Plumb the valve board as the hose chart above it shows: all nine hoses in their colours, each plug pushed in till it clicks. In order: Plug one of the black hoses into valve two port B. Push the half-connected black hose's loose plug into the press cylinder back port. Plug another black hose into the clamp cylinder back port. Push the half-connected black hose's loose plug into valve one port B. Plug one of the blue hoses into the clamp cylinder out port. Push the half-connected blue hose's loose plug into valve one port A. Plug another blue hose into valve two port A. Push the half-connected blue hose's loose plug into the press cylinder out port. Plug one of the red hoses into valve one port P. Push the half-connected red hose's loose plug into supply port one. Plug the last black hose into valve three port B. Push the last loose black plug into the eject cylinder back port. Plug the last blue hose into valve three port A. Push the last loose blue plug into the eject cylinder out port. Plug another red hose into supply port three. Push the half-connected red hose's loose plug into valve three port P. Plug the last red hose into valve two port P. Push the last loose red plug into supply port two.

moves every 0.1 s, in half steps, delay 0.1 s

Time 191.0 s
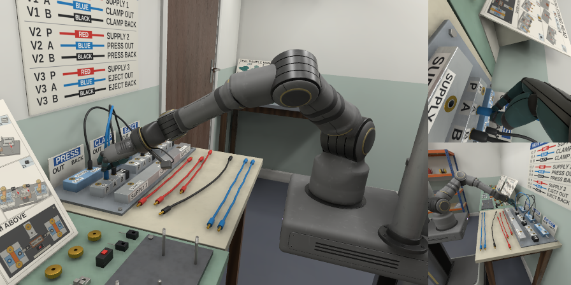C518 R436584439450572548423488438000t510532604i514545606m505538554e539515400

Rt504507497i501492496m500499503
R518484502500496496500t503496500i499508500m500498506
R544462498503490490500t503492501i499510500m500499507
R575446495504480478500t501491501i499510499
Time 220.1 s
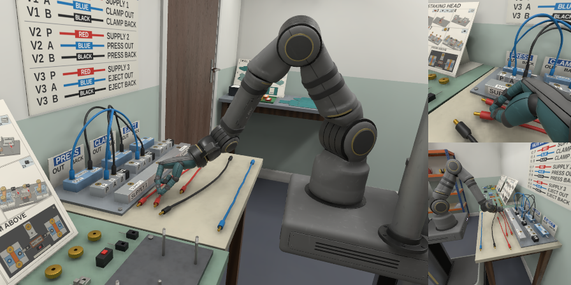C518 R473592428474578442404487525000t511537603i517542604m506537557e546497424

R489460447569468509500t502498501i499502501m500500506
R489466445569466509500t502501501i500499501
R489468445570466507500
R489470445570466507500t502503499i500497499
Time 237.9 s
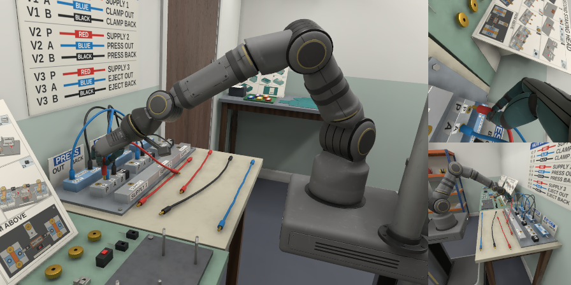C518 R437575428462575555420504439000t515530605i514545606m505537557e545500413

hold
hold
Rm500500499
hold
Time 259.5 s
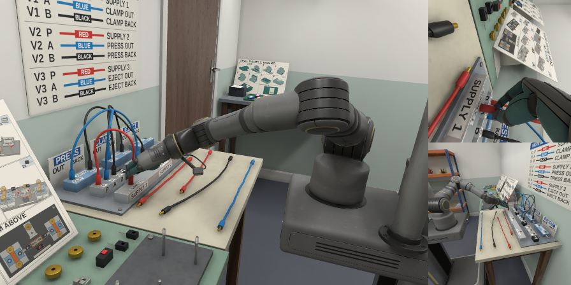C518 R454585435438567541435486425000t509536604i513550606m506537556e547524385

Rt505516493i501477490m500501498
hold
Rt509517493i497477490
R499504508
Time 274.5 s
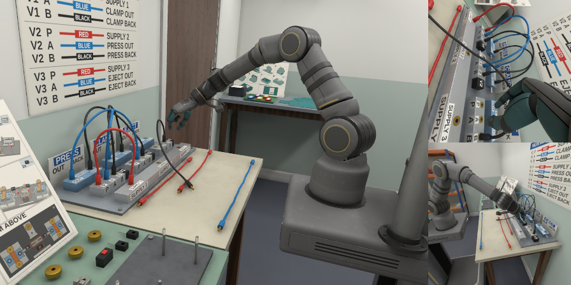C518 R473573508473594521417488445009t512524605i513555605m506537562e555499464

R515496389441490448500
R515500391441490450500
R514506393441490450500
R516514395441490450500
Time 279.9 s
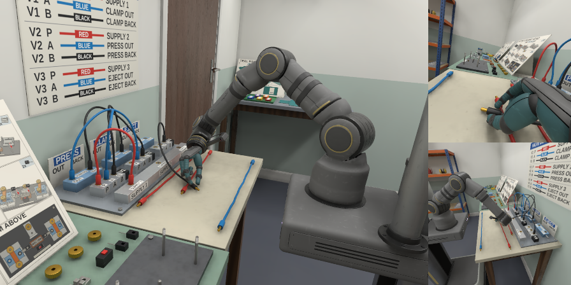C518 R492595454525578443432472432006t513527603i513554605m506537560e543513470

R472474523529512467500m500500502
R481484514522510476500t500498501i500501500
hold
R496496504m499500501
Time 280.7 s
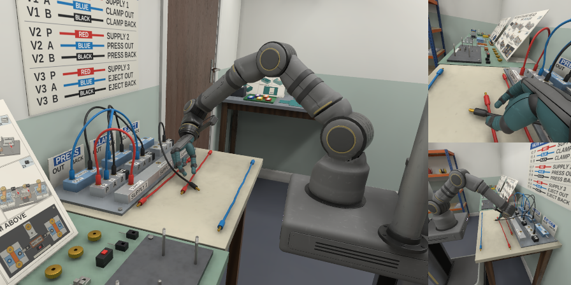C518 R488591458536581454425496434010t513524605i513555605m505537562e542510464

R499516494495486493500t500501500
R497530486489476489500t500506499i500496499
R500536482489478489500t500502500i500499500
R506532484t500504499i500498500
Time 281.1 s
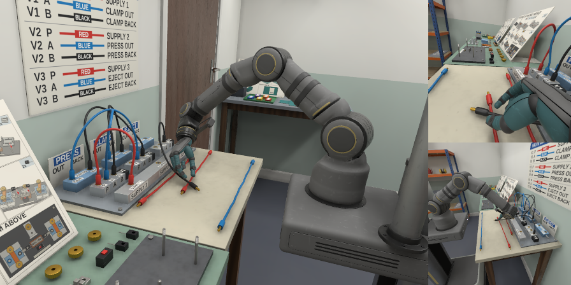C518 R488594457543578454430497429006t513526604i513553605m505537562e540513465

R509522489t500509497i501492498m500500498
R509516493t500502500i500497500m500500501
R507510495t500501501i500498501m500500501
Ri500500502
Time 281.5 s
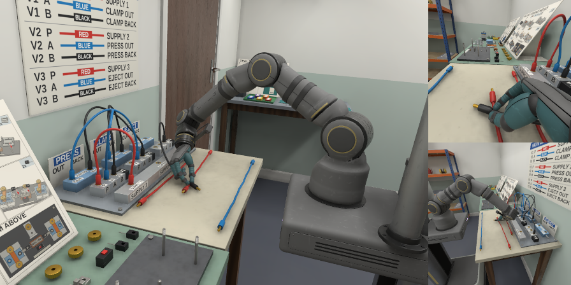C518 R489597455546576454432497427000t513531603i514549604m505537562e537517465

R502504498t500502501i500499501
Rt500504500i500497500
Rt500505500i500496500
Rt500506500
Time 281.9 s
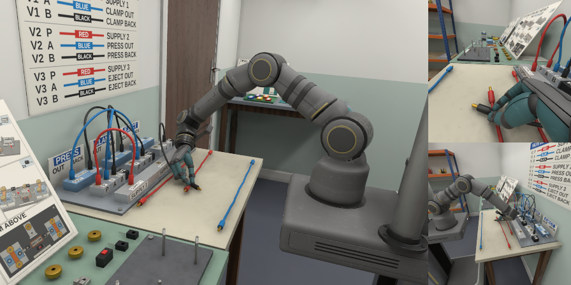C518 R489597455545576454432496427000t513531605i514547605m505537563e537517466

Ri500501500
Rt500509497i501493498m500500499
Rt502516494i503485494m500500497
Rt502522490i504478490
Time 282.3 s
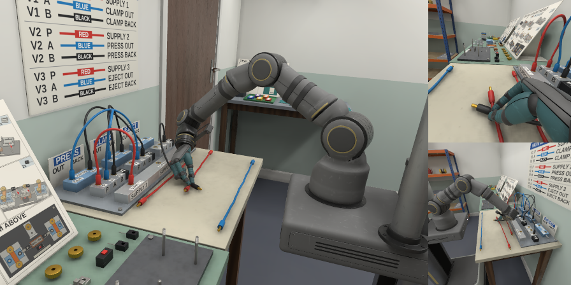C518 R489597455545576454432496427000t513532605i514547606m505537562e537517466

Rm500500497
Rm500500497
hold
R500506500m500500497
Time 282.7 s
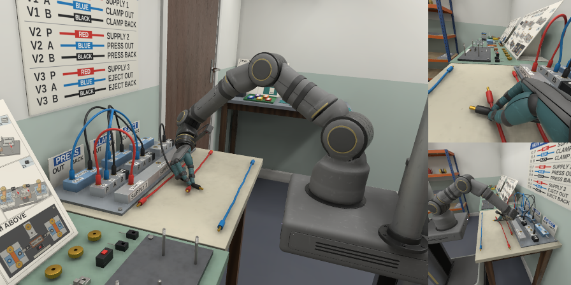C518 R489597455545576454432496427000t513532605i514545606m505537558e537517466

hold
R500504500m500500498
R500498500m500500498
R500488500m500500498
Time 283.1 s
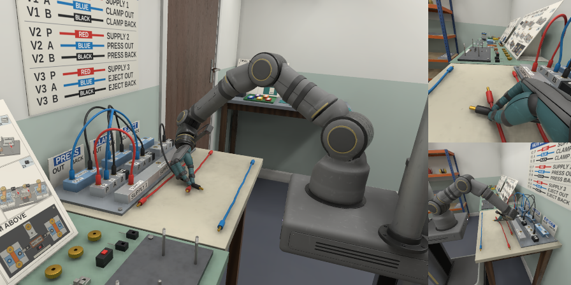C518 R489597455546576454432496426000t513532605i514545606m505537555e537517465

R500456502m500500498
R499418506504502502500t502519492i503482492m500501498e520454478
R496380520510506505500t501514495i502488495
R491360533519510510500t501513496i502489496
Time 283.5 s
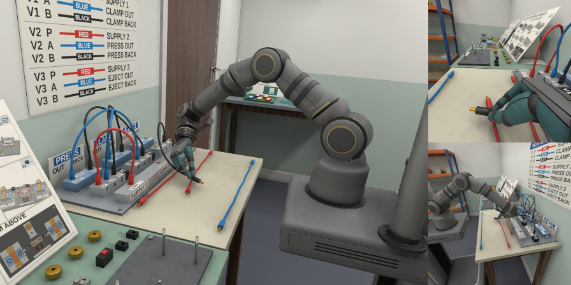C518 R489590455545577455432497427000t513532605i514545606m505538553e539514464

R484360559531516517500t501515495i502487495
R482374583542522522500t501517494i502484494
R478398606550528527500t501518493i502482493
R472422620553532529500t500516494i500485494
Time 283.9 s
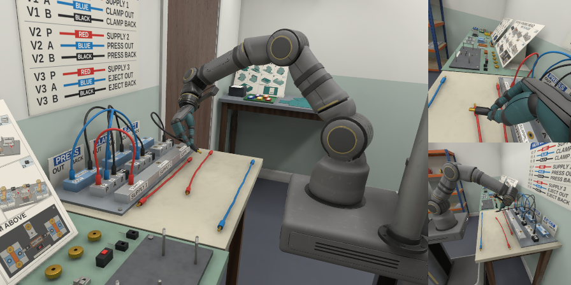C518 R487569465533588466425503433000t514533605i519543606m505538553e547502459

R465444629557532532500t501508497i497496498
R457462632559532532500t504506498i498495498
R449476632559532532500t505507498i499493497
R439488629559534532500t506508497i501491496
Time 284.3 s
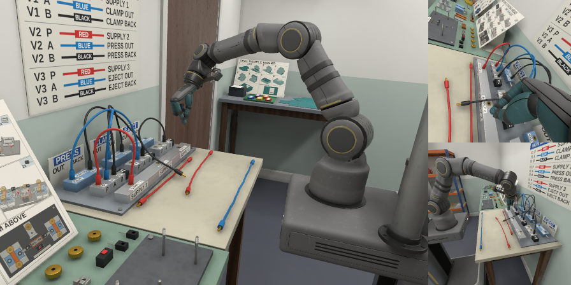C518 R480560486514599491414508450000t508540603i515539604m505538553e553497457

R430496624561534532500t506503500i500498499m500499502
R420504619561534532500m500499504
R409508612561532532500t504509497i498493497m500500501
R402514603561532532500t505501500i499499500m500501499
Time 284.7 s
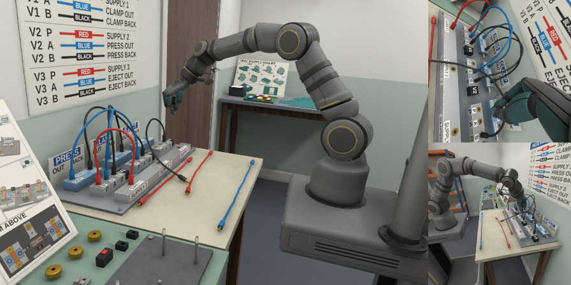C518 R469559507498597522405506469000t508540603i516538604m505537555e552498457

R394524594561532532500t505500500i500501500m500500499
R391538584561532532500t505496501i500504501m500499503
R401560567553528529500m500499505
R417576548544522524500t504498501i500505502m500499506
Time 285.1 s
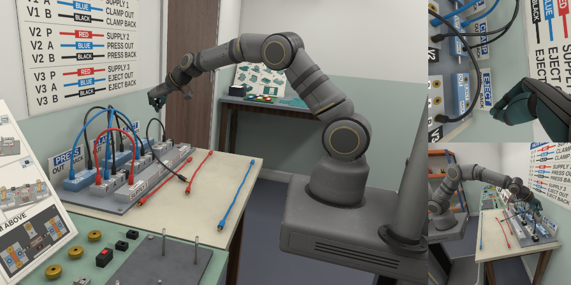C518 R452563524490584554401497487000t507538603i515538604m505537556e544504457

R445580527529514517500i500504502
R469570513m500500503
R487548505t504500500i501502501
Rt504502499i501500500m500500499
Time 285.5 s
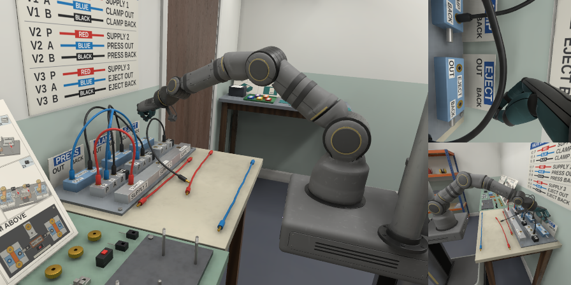C518 R444574529488574567401490494000t507538603i516539604m505536561e535514457

Rm500500498
Rt503501500m500500497
hold
Rm500500498
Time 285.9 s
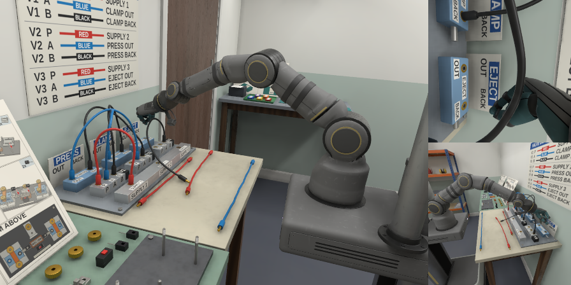C518 R443576529488573567401489494000t508539602i517539604m505536559e534515458

hold
R500494498t503500500i501501501
R501462492496496498500t502496501i500504502m500500501
R502426482493492493500t502488501i499511502m500500503
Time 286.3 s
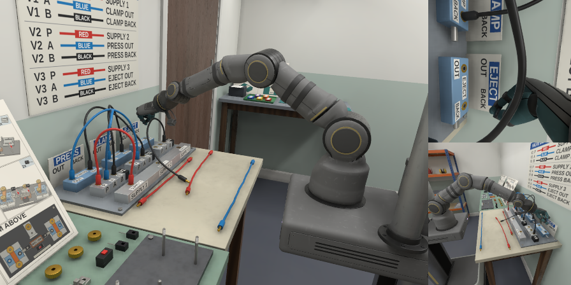C518 R443576529488573567401489494000t508539602i517539605m505536557e534515458

R506396456482480482500t502483501i499517502m500500505
R511390429472468473500i499515501e522464484
R521406406463460464500i499509500e519472492
R528430392458454460500t501497501e512486501
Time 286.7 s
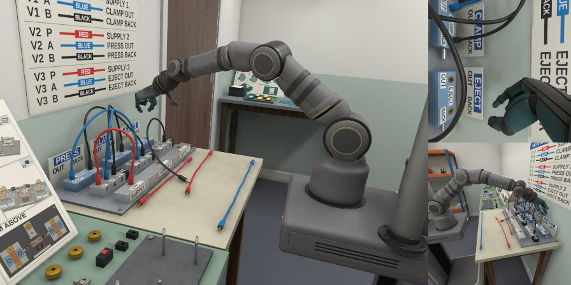C518 R444561521488581558401498483009t510524603i516555606m505536562e537510456

R537452385456452458500i498500500
R544468382454450455500t502500501
R550480380454450455500
R558490381452450455500t501501500
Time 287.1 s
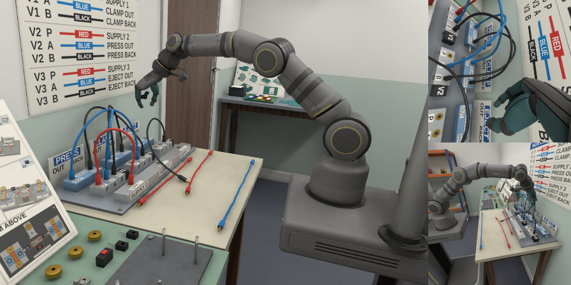C518 R450554502496594535411512457011t511522604i514556606m505536562e538508456

R565498384452450455500
R575504385452450455500t501501500i499499499
R587516386454450457500
R599526387456452460500
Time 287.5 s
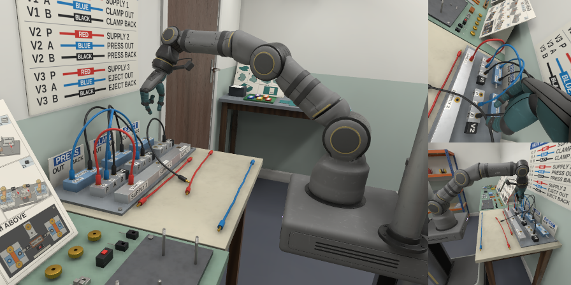C518 R460554483513599512430517431010t512523604i514555606m505536562e537511458

R613540390457456462500
R616556397461460464500
R590584420465464466500
R553612449471468471500
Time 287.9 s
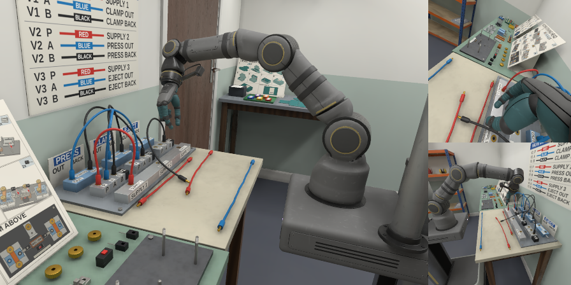C518 R478560465532595495451512413009t513523604i513555605m505536562e541505455

R506630482480478480500
R476634504
R469618513494496495500
R477594512
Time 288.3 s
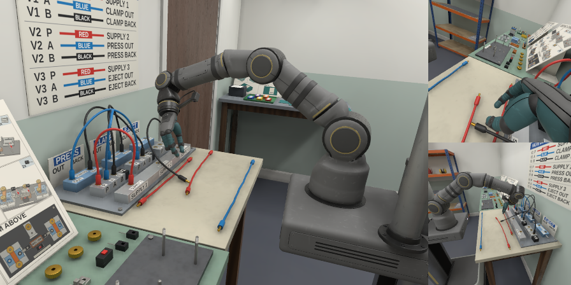C518 R480580461542590490463507407009t513523604i513555605m505536562e535513458

R489560507e478542504
hold
hold
hold
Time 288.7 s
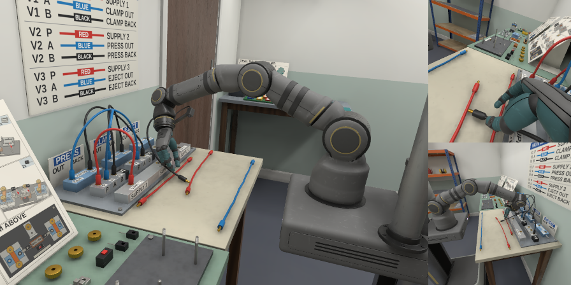C518 R477590463543590489463506407009t513523604i513555605m505536562e530523459

hold
hold
R498508502503502490500
R498518502504504480500
R498524502507508473500
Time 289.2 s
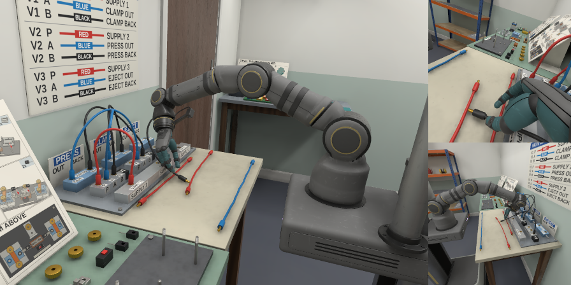C518 R478590463545589489463508407009t513523604i513555605m505536562e530523459

R502526500507508471500
R506526499506506478500
R512526499503504486500t500502500i500498500
R512520499t500504500i500496500
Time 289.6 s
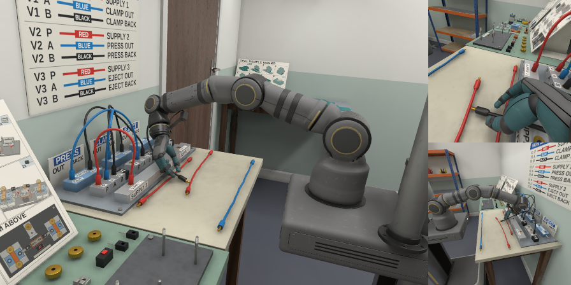C518 R478595463557582490461516409009t513523604i513555605m505536562e527531459

R512516499t500504500i500496500
Rt500504500i500495500
R504506500t500504500i500495500
Rt500504500i500495500
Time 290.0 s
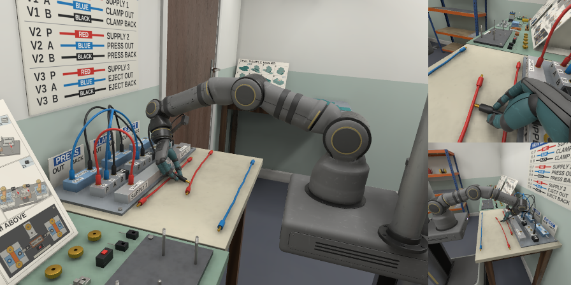C518 R480597462558581490461517410003t513528604i513550605m505536562e527531459

R500502500t500504500i501495500
Rt500503499i501496499
R500498500t501509497i502490496m500500498
R500492502t501510497i502489496m500500497
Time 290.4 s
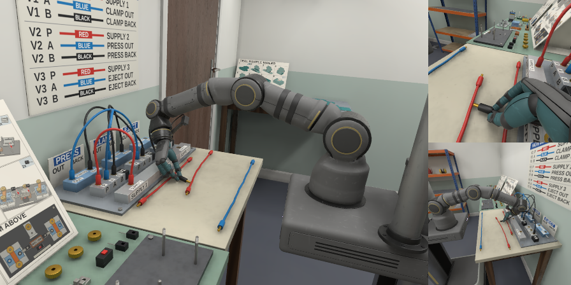C518 R480597462558581490461517410000t513529605i514547606m505536562e527531459

R502480500
R512450497500500502500i501490497m500500497
R523418494502502502500m500500497
R532384499507506509500
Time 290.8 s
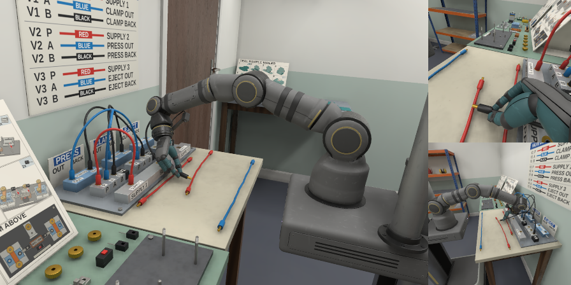C518 R481593462558581490461517410000t513530605i514546606m505537559e527529459

R533364509515512515500t501511497i502490496m500500497
R506366541524520522500t501513496i502488495
R475380574529526529500t501515495i502486494m500500498
R454404604535532536500t502516494i503484493m500500498
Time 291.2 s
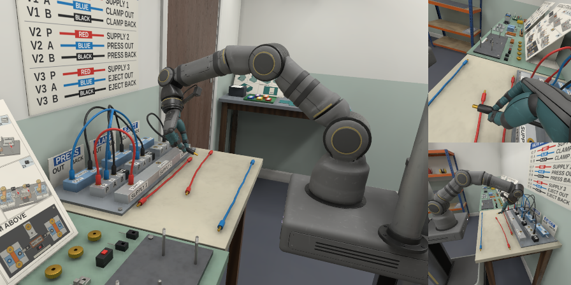C518 R484573465549587494452521415000t513531605i514546606m505537556e536511455

R452424622540536540500t502514495i503486494m500500498
R458446627544538544500t502516494i503484493
R462460625546538545500t502518493i503482492m500501498
R460476623548538547500t502519492i502481491
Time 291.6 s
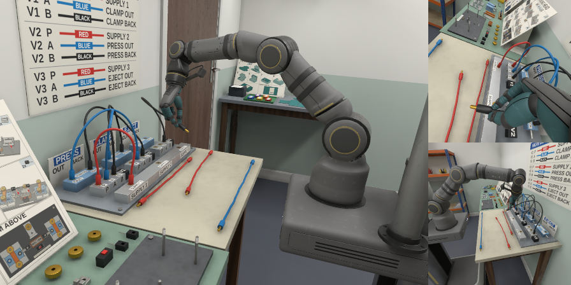C518 R475562484529595506432525431000t513531605i516545606m505537554e541506457

R454486620548540547500
R447494615548540547500
R437500610548540547500
R428506604548540547500e491502489
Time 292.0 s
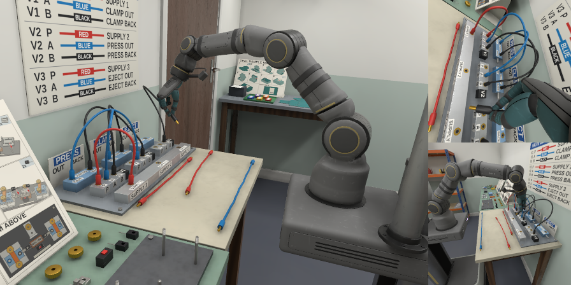C518 R467559504509596527413521454000t512532604i514544605m505538552e545503457

R420514599548540549500e479512490
R415524590550540549500
R414534582548538547500
R421558567542534540500
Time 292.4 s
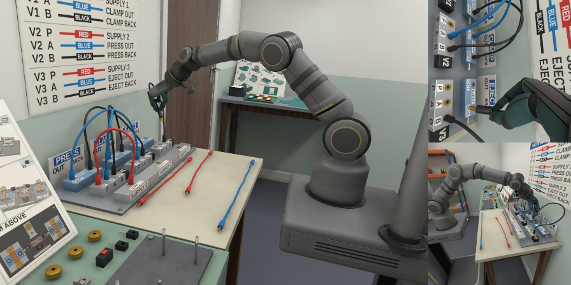C518 R454561520494586550402505479000t511533604i514544605m505538552e542504456

R433576550535528534500
R455582530524518522500
R475572514515510513500
R489548505
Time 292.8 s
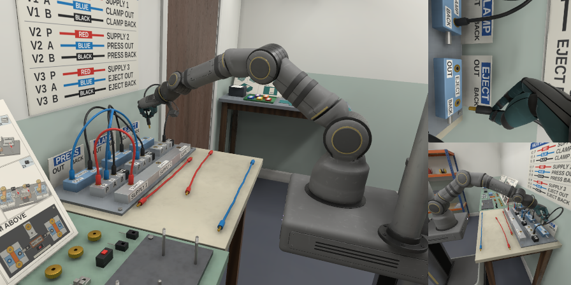C518 R444571529489574566401491493000t511533604i514544605m505538552e535512456

R496526502t503515494i503485493
Rt503509497i502490496
Rt502508498i501492497
hold
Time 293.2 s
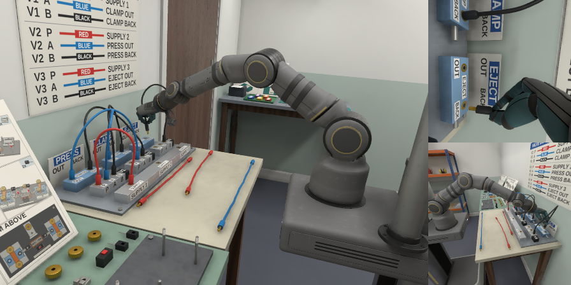C518 R443576529488573568401490494000t511532604i514544605m505538552e534515457

hold
hold
R500504500503500508500
R500506500507500515500
R502504502512500521500
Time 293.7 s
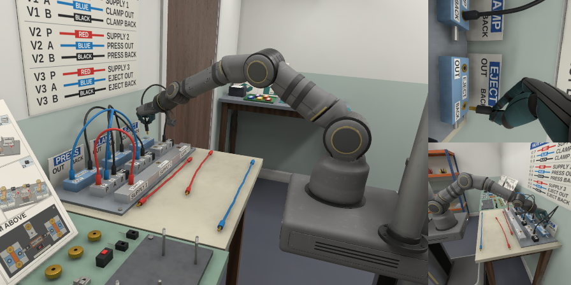C518 R443576529487572568401489494000t511532604i514545605m505538552e534515458

R500500502512500523500
R500496500510500517500
R498496500
hold
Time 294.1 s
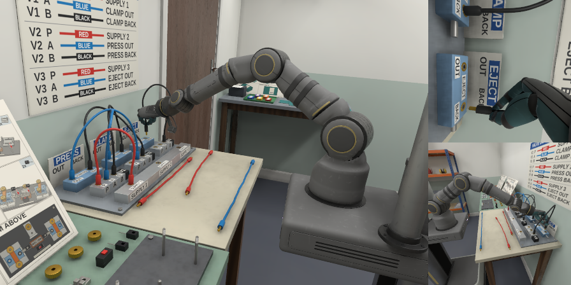C518 R443577530480566572403478493000t511532604i514545605m505538552e539514465

hold
hold
R502508500
R502516498
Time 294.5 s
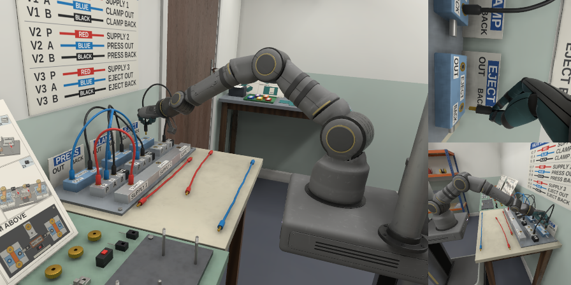C518 R443577530479565573403477493000t511532604i514545605m505538552e540514466

R500520500
R498516502
R495512506
R495510508
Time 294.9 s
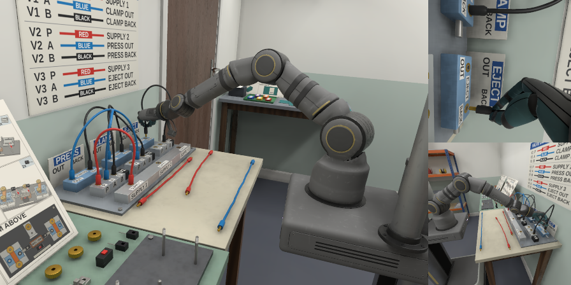C518 R443579530479565573403477493000t511532604i514545605m505538552e539515467

R493508509
R495508510
R497508506
R500506500
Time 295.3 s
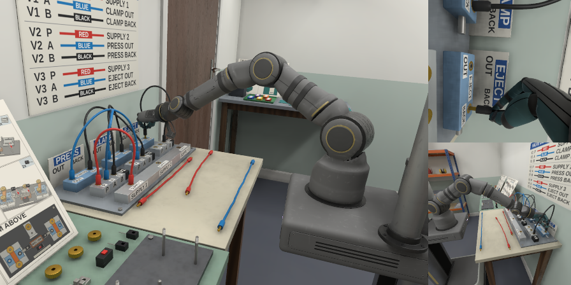C518 R442581531479565573403477493000t511532604i514545605m505538552e538518468

hold
hold
Rt503509497i502490497
Rt503511496i502488495
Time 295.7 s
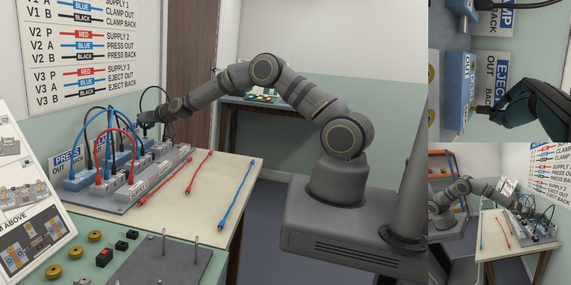C518 R442581531479565573403477493000t511532604i514545605m505538552e538518468

Rt503513495i502486494
Rt503516494i503484493
R502504500t504518493i504482492
R502508500t504519492i504481491
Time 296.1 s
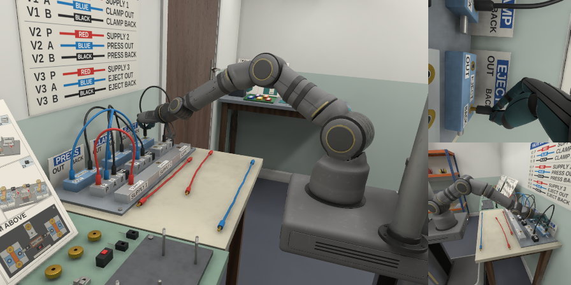C518 R442582531479565573403477493000t511532604i514544605m505538552e538518468

R504514500
R504518500
R504520498
R504522498
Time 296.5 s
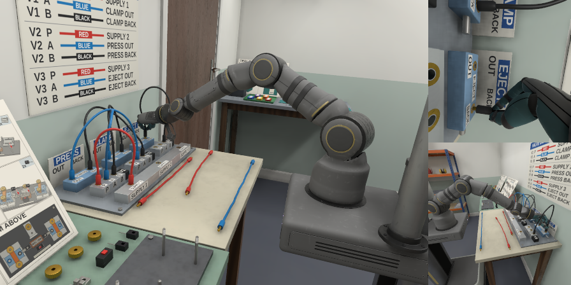C518 R442582531479565573403477493000t511532604i514544605m505538552e539518469

R504524498
R504528498
R502528498
hold
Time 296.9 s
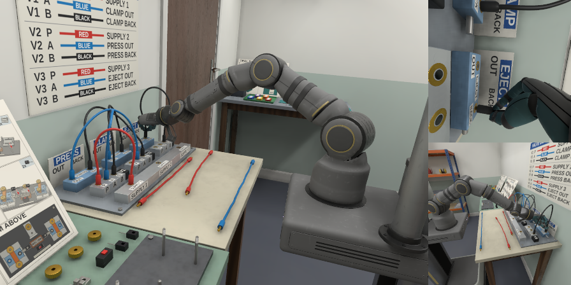C518 R443583531478564574403476493000t511533604i514545606m505538552e539519469

hold
R502518500
hold
hold
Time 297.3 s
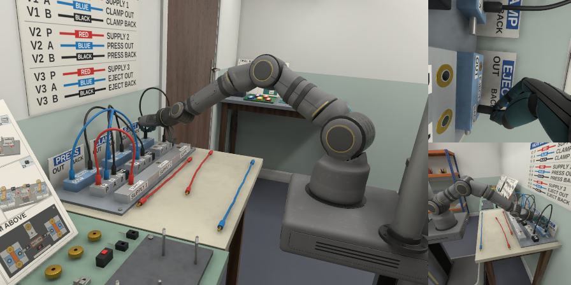C518 R443584531478564574403476493000t510533604i514545606m505538552e539519469

R502510498
R502504498
R502498500
R502494500
R502492500
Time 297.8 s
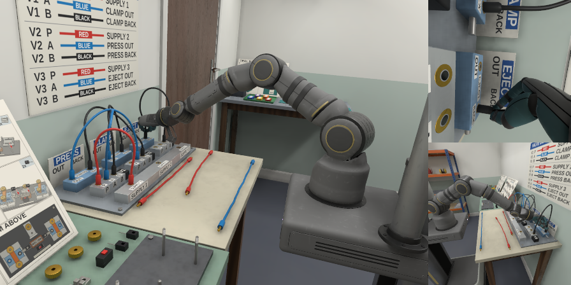C518 R443584531479565573403476493000t511534604i514545606m505538552e539519469

Rt504517493
R502494498t503511496i502487495m500500502
R505490494500498500500t502499499i500500498m500499506
R520466480500494496500t502491501i499509500m500500506
